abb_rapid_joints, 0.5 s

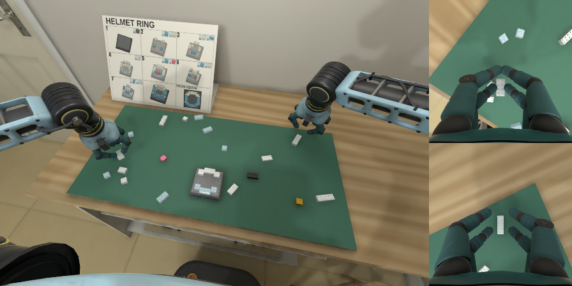R joints 93 36 -106 87 71 -72 172, 596 -203 884, 34 -16 -93, -44 -90 -1, 27, tips 19 -22 131, 19 21 131, -19 22 131, -19 -22 131. L joints 16 88 -27 128 -111 76 -6, 403 360 879, 23 9 -97, 66 -75 9, 0, tips 19 8 130, 19 -5 130, -19 -14 131, -19 14 131. Torso joints 663. Base. Head 10 53. Camera 126 14 1354, 59 10 -80, 17 -98 0
T_ROB_R: MoveAbsJ [93.4,36.5,-105.5,87.0,71.3,-72.1,172.1], vmax, fine, tool0;
T_ROB_R: g_MoveTo 27.2;
T_ROB_R: Set_thumb [18.6,-22.0,131.4];
T_ROB_R: Set_index [18.6,21.4,131.4];
T_ROB_R: Set_middle [-18.6,21.9,130.8];
T_ROB_R: Set_ring [-18.6,-21.5,131.0];
T_ROB_L: MoveAbsJ [16.0,87.7,-26.7,128.2,-111.1,76.3,-6.3], vmax, fine, tool0;
T_ROB_L: g_MoveTo 0.0;
T_ROB_L: Set_thumb [18.6,8.1,130.5];
T_ROB_L: Set_index [18.6,-5.0,130.4];
T_ROB_L: Set_middle [-18.6,-13.7,131.2];
T_ROB_L: Set_ring [-18.6,14.3,131.2];
Set_torso [663.0];
Set_base [0.0,0.0,0.0];
Set_head [10.0,53.4];

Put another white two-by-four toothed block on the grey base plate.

T_ROB_R: MoveAbsJ [93.4,36.5,-105.6,87.1,71.2,-72.0,172.2], vmax, fine, tool0;
T_ROB_R: g_MoveTo 26.8;
T_ROB_R: Set_middle [-18.6,21.8,130.9];
T_ROB_R: Set_ring [-18.6,-21.4,130.9];
T_ROB_L: MoveAbsJ [49.9,61.1,-56.8,134.4,-119.6,92.8,-7.3], vmax, fine, tool0;
T_ROB_L: Set_thumb [18.6,5.8,129.9];
T_ROB_L: Set_index [18.6,-1.7,128.8];
T_ROB_L: Set_middle [-18.6,-7.8,129.3];
T_ROB_L: Set_ring [-18.6,8.5,129.5];
Set_base [0.2,0.1,0.0];
Set_head [10.1,53.4];
